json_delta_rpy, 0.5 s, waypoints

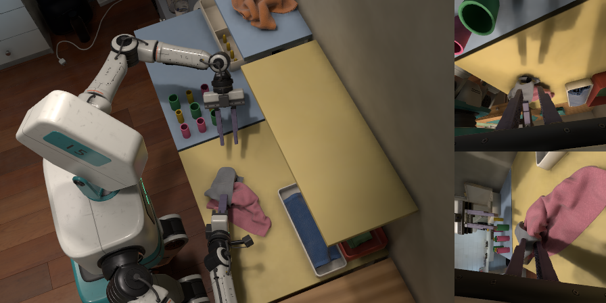R 348 7 47, 32 81 -48, -18 -45 -88, 20. L 435 181 98, -20 -68 -70, 96 -28 0, 34. Base. Camera 267 -600 1515, 9 46 -88, 93 -35 -9

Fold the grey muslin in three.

{"right": {"position": {"x": -1.6, "y": -3.0, "z": -1.5}, "grip": 0.05}, "left": {"position": {"x": -0.1, "y": 0.1, "z": -0.1}}, "base": {"forward": 0.2, "left": 0.0, "turn_left": 0.0}}
